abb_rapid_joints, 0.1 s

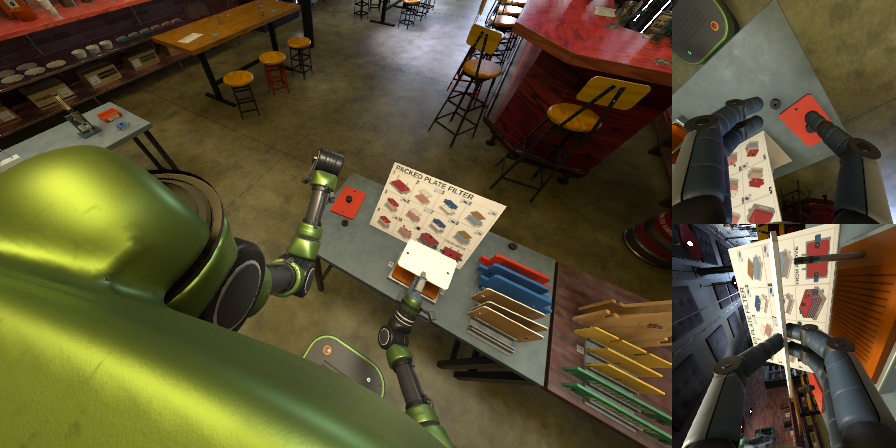R joints -39 -14 76 33 72 144, 494 -74 152, 99 0 -10, -10 0 -99, 0, tips 0 -6 144, 12 8 146, -12 8 146. L joints 14 16 103 -22 -86 -149, 573 386 232, 0 0 -100, 64 77 0, 46, tips 0 32 146, 12 -31 147, -12 -31 147. Torso joints 748. Base. Camera 93 38 920, 47 29 -84, 53 -85 0
T_ROB_R: MoveAbsJ [-38.7,-13.8,76.3,33.1,71.7,144.1], vmax, fine, tool0;
T_ROB_R: g_MoveTo 0.0;
T_ROB_R: Set_thumb [0.0,-6.5,144.3];
T_ROB_R: Set_index [11.5,7.7,146.0];
T_ROB_R: Set_middle [-11.5,7.8,146.1];
T_ROB_L: MoveAbsJ [13.9,16.4,103.2,-22.3,-85.7,-148.8], vmax, fine, tool0;
T_ROB_L: g_MoveTo 45.8;
T_ROB_L: Set_thumb [0.0,32.2,145.6];
T_ROB_L: Set_index [11.5,-30.7,146.6];
T_ROB_L: Set_middle [-11.5,-30.7,146.6];
Set_torso [747.5];
Set_base [0.0,0.0,0.0];

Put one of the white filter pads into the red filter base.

T_ROB_R: MoveAbsJ [-38.8,-12.8,73.4,32.9,73.2,145.2], vmax, fine, tool0;
T_ROB_R: Set_thumb [0.0,20.6,127.2];
T_ROB_R: Set_index [11.5,-15.4,132.9];
T_ROB_R: Set_middle [-11.5,-17.1,132.1];
T_ROB_L: MoveAbsJ [14.0,16.4,103.1,-22.3,-85.7,-148.8], vmax, fine, tool0;
T_ROB_L: g_MoveTo 46.0;
T_ROB_L: Set_thumb [0.0,32.5,145.8];
T_ROB_L: Set_index [11.5,-31.1,146.6];
T_ROB_L: Set_middle [-11.5,-31.1,146.6];
Set_base [0.1,0.0,0.0];
